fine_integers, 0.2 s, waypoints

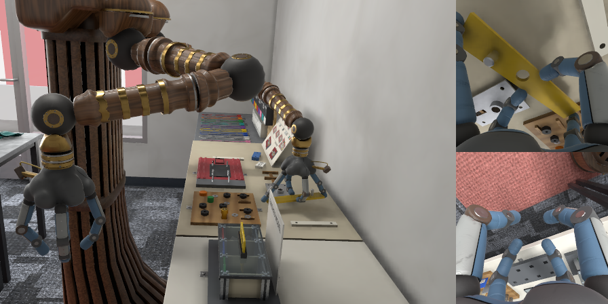R 48 -720 199, 0 0 -100, 94 34 0, 60, tips 0 -40 179, 40 0 179, 0 40 179, -40 0 179. L 692 -77 47, 0 0 -100, 26 -97 0, 37, tips 0 30 163, 129 0 170, 0 -26 163, -132 0 169. Base. Camera 349 -1459 644, 5 96 -29, 100 -3 5
4787,-72033,19883,17998,25743,35,5984,0,-3983,17870,3959,3,17876,-1,3960,17875,-3967,2,17875,69180,-7707,4734,31109,4081,33,3681,0,2998,16300,12948,-9,17011,-46,-2643,16285,-13207,-7,16901,0,0,0

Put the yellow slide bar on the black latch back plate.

4774,-72063,19852,17997,25744,32,5969,0,-3942,17904,3957,3,17937,-1,3958,17936,-3961,2,17936,66184,-4359,5371,30815,5928,-25,2197,0,652,14403,12237,-12,17439,-34,850,13075,-12824,-25,17182,-3,11,2
